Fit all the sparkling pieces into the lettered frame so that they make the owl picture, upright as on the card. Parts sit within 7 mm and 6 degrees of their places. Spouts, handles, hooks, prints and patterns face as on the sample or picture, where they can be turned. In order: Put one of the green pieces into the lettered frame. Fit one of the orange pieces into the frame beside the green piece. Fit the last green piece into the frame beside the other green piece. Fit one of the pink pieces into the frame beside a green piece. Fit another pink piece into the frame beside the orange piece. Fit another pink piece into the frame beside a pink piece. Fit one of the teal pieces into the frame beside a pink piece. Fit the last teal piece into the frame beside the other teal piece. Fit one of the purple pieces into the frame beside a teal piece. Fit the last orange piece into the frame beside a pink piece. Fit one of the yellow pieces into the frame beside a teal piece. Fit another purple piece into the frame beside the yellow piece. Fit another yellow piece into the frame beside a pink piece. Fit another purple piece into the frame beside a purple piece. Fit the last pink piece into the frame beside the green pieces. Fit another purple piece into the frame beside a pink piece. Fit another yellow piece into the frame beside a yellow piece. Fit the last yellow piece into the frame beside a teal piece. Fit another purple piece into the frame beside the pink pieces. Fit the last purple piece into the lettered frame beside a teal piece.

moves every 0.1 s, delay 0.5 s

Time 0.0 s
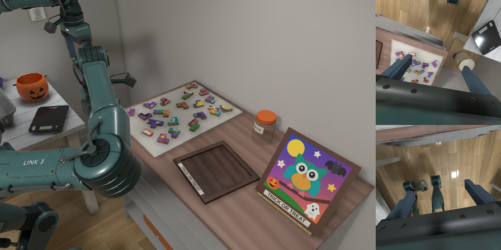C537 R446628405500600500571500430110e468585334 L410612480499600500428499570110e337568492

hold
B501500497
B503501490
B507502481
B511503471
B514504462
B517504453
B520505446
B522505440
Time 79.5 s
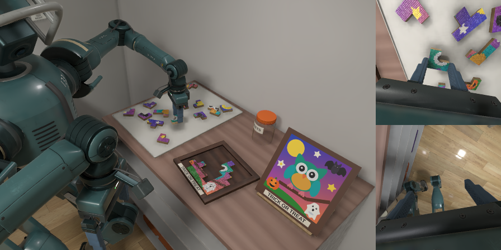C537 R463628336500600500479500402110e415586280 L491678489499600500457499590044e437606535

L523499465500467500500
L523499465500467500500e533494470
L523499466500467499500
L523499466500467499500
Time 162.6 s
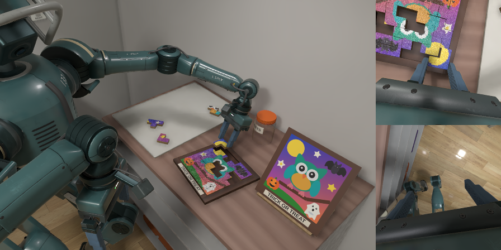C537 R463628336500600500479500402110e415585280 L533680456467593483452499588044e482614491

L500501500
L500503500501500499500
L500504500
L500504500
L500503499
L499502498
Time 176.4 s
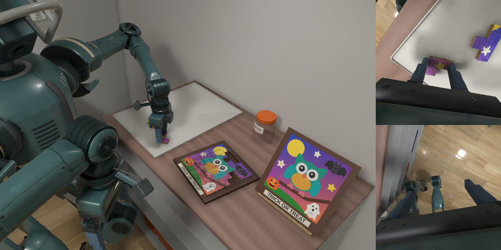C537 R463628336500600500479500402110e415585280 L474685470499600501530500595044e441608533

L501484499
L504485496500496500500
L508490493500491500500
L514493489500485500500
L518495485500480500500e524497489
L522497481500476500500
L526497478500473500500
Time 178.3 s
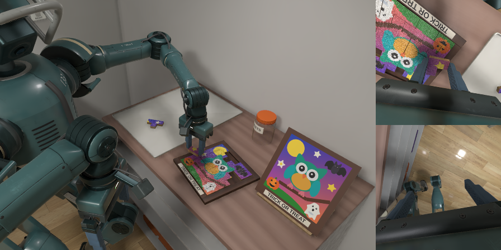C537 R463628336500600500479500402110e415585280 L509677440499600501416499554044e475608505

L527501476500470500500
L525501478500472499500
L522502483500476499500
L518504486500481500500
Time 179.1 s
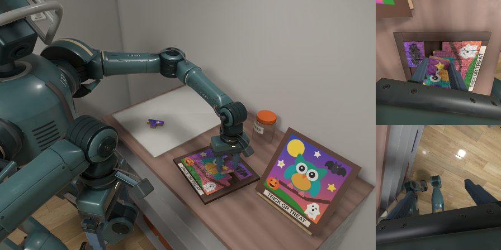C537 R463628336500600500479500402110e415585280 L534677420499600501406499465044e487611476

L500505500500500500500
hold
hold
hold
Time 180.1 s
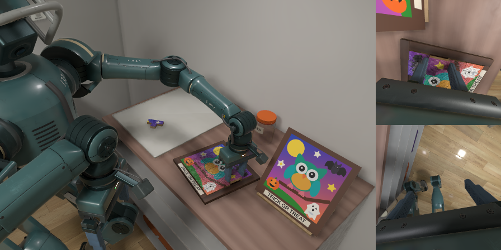C537 R463628336500600500479500402110e415585280 L538682416499600501412499452044e487613470

L500502501
L500504500
L500504500
L500502499
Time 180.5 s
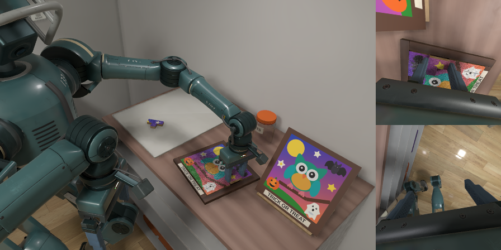C537 R463628336500600500479500402110e415585280 L538683416499600501412500452044e487614470

L500501499
hold
hold
hold
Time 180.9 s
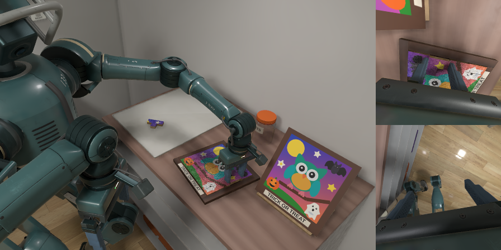C537 R463628336500600500479500402110e415585280 L538684417499600501412500452044e487615470

L500500500500500500504
hold
hold
hold
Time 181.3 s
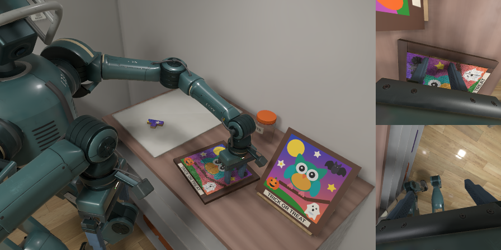C537 R463628336500600500479500402110e415585280 L538685416499600501412500452044e487615469

hold
hold
L500491501
L499484502500499500507
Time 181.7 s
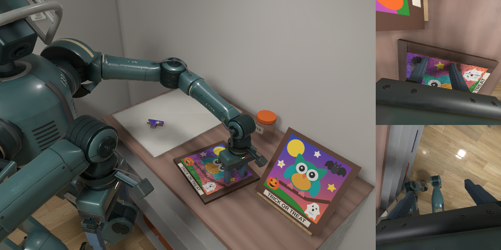C537 R463628336500600500479500402110e415585280 L538685416499600501412500452048e487615469

L494485506499498499500
L488490511500497500500
L481493520500494500500
L474495528500491500500
L467496535500489501500e486492546
L463497539500488501500e480492550
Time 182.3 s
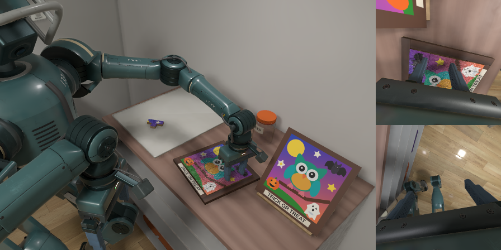C537 R463628336500600500479500402110e415585280 L536680418500600500413500451055e487612473

L459498543500487501500e474493553
L457499545500486501500e470496550
L456499546500486501500
L455499546500486501500
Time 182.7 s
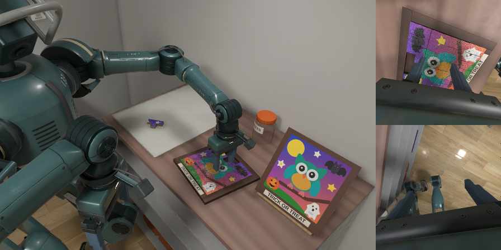C537 R463628336500600500479500402110e415585280 L526677429500600500420500440055e483609489

L456500546501486501500
L456500547501486501500
L456499547500486501500
L456499546500486501500
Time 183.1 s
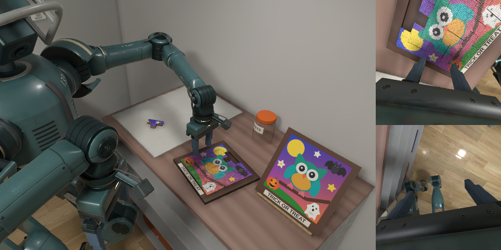C537 R463628336500600500479500402110e415585280 L507676449500600500434500425055e470607512

L459501543500487500500
L463502539500488500500
L468502534501489501500
L475504527501492501500
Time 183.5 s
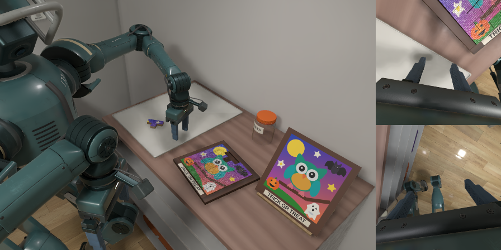C537 R463628336500600500479500402110e415585280 L487676469500600500451500413055e447607530

L482505519500495501500
L488506512500496501500
L495508506
L499508502
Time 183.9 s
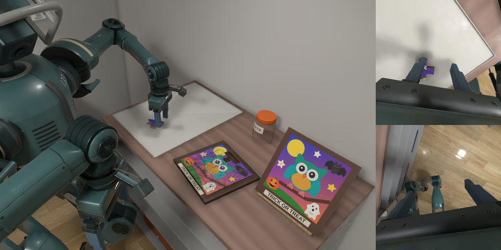C537 R463628336500600500479500402110e415585280 L471676486500600500469500405055e420605539

L500505500e501503501
Le501504501
hold
hold
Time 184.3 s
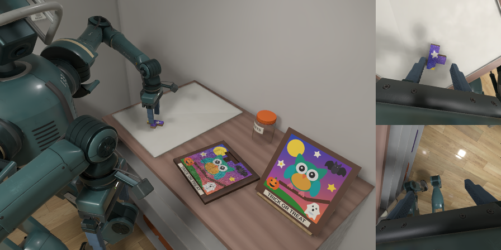C537 R463628336500600500479500402110e415585280 L465679492499600500475500403055e411604539

L501506501
L501512502500500499500
L500512501
L499510500
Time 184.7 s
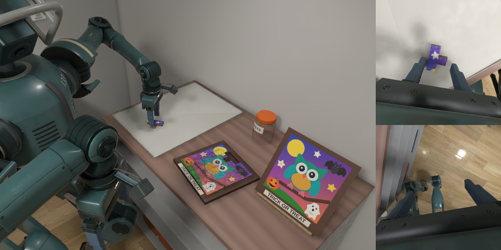C537 R463628336500600500479500402110e415585280 L465680492499600500474500403055e411605539

L500506500
hold
hold
L500500500500500500487
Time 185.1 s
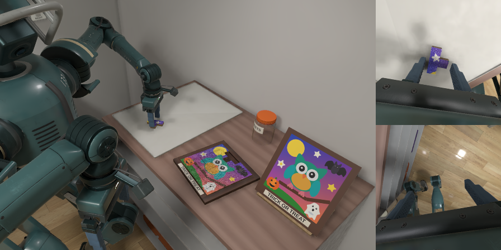C537 R463628336500600500479500402110e415585280 L465684492500600500474500403055e412605539

hold
hold
L500500500500500500496
hold
hold
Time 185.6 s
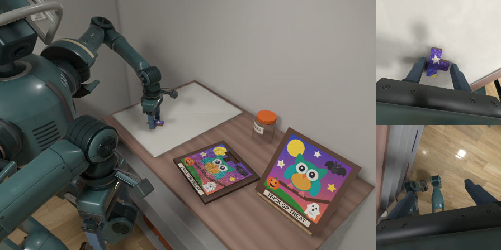C537 R463628336500600500479500402110e415585280 L465685492500600500474500403054e413605539

L500491500
L501483499500501500500
L506485495500502500500
L513490490500504500500
L523494484500507500500
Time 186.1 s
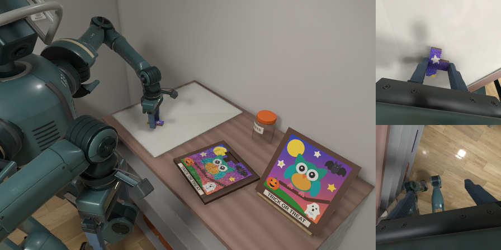C537 R463628336500600500479500402110e415585280 L465685492500600500474500403044e413605539

L530495478500510500500
L538496473500512500500
L544497469500514500500
L547498466500515500500e560501478
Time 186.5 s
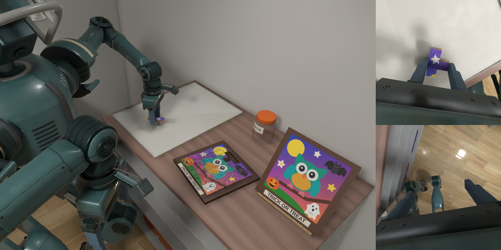C537 R463628336500600500479500402110e415585280 L468679490500600500471500404044e415605539

L549498464500516499500
L550498465500516499500
L549499464500516500500
L550499464500516500500
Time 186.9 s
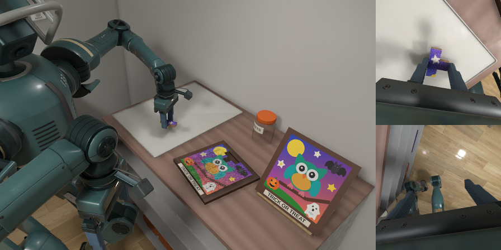C537 R463628336500600500479500402110e415585280 L484678479499600500454500411044e437607535

L550499465500516499500
L547500467499515499500
L543502469499514499500e530501457
L536503474500512499500
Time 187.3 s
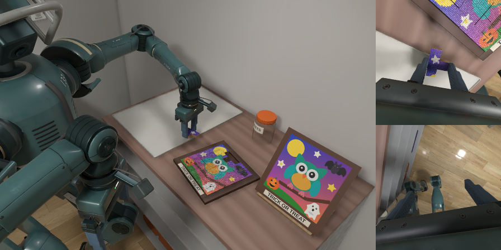C537 R463628336500600500479500402110e415585280 L506677463499600501434500425044e462607520

L529504480500510499500
L520506487500506499500
L513507492500504499500
L507508496
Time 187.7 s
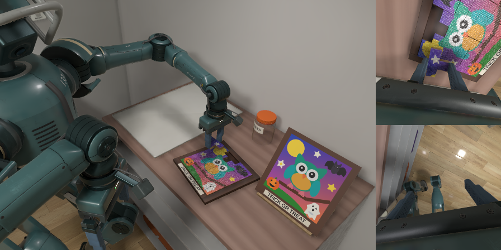C537 R463628336500600500479500402110e415584280 L527677448499600500419499442044e477608501

L502509500
hold
hold
L500500500
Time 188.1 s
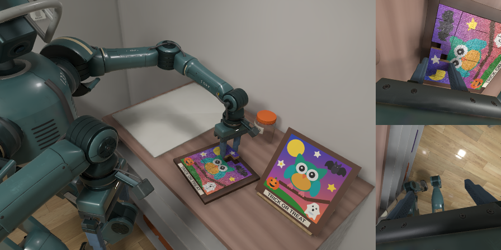C537 R463628336500600500479500402110e415584279 L537679441499600500413500451044e483610490

hold
hold
hold
L500501500
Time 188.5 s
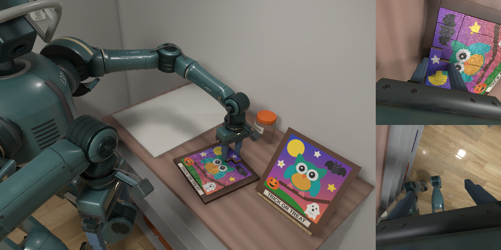C537 R463628336500600500479500402110e415584279 L537682441500600500412500452044e483611490

L500504500500500501500
L500506500
L499504500
L498502500
L499502500
L500503500
L500503500
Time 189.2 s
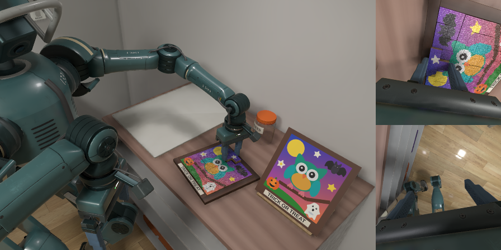C537 R463628336500600500479500402110e415584279 L537683441499600500413499452044e483612489

L500502500
hold
hold
L500500500500500500510
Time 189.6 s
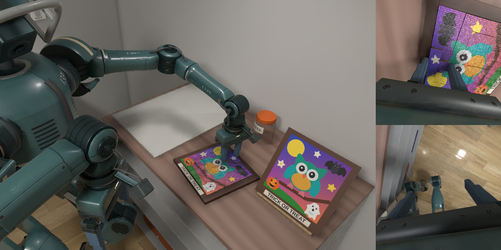C537 R463628336500600500479500402110e415584279 L537684441499600500413499452044e483612489

L500500500500500500504
hold
hold
hold
hold
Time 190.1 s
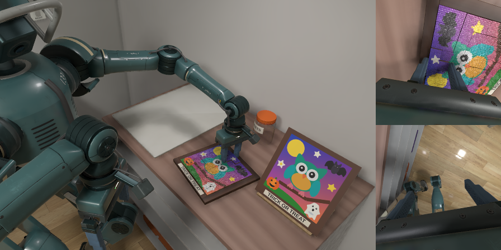C537 R463628336500600500479500402110e415584279 L537685441499600500412499452044e483612489

hold
L500492500
L500483500500500500540
L498482498500501500540
L496484497500502500538
L493480495500504500500
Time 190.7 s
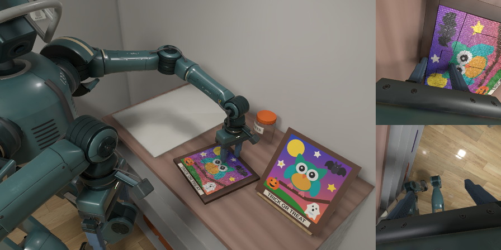C537 R463628336500600500479500402110e415584279 L537685441499600500412499452048e483612489

L491473493500505499500
L488467491500506499500
L486463489500507500500
L486461489500508501500
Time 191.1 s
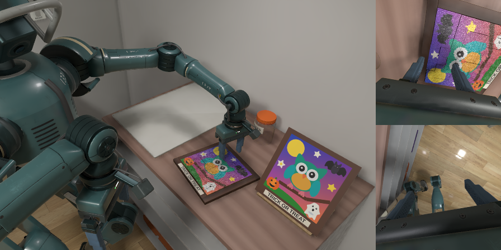C537 R463628336500600500479500402110e415584279 L536678440499600501412499453070e483609490

L487462490500508500500
L489469491500506500500
L491475493500505500500
L493482495
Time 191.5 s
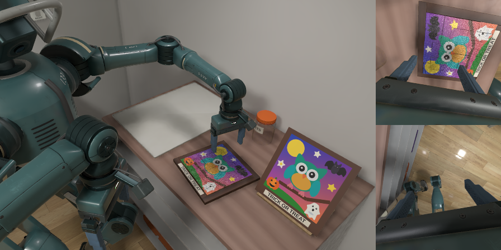C537 R463628336500600500479500402110e415584279 L531664436500600500408500461090e482603493

L496488497500502500500
L498494498
hold
hold
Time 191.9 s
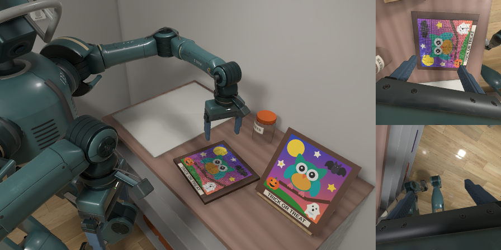C537 R463628336500600500479500402110e415584279 L526649432500600500404501471090e482597493

hold
hold
hold
hold
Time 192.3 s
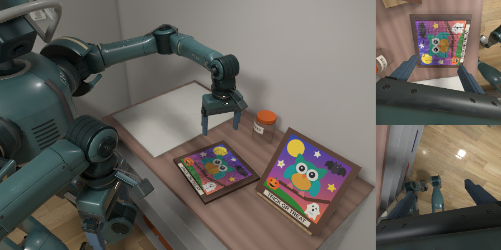C537 R463628336500600500479500402110e415584279 L525646432501600500404501473090e482596492

hold
hold
hold
hold
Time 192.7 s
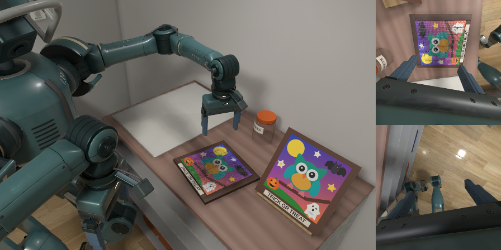C537 R463628336500600500479500402110e415584279 L525646432500600500404501473090e482596492

hold
hold
hold
hold
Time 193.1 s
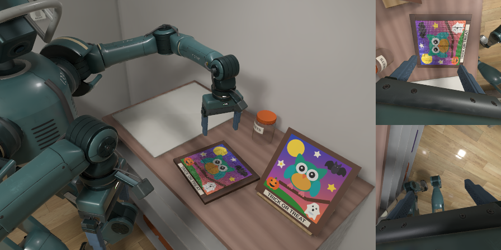C537 R463628336500600500479500402110e415584279 L525646432500600500404501473090e482596492

done
